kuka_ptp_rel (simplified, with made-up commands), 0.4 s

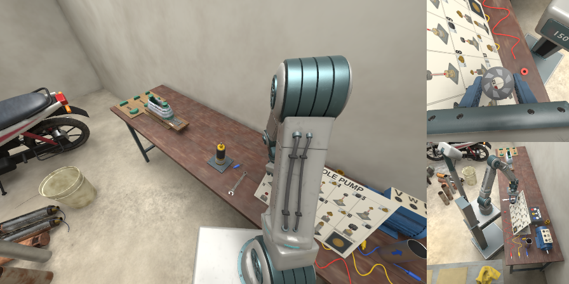R joints -11 24 -21 130 -20 51 -34, 346 -121 187, -40 -33 -85, -64 77 0, 51. Torso joints 602. Base. Camera 3 155 793, 68 4 -73, 6 -100 0

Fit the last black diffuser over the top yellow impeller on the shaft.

PTP_REL {A1 -5.39, A2 4.13, A3 5.13, A4 -11.76, A5 5.12, A6 9.73, A7 3.81}
GRIP(42.8)
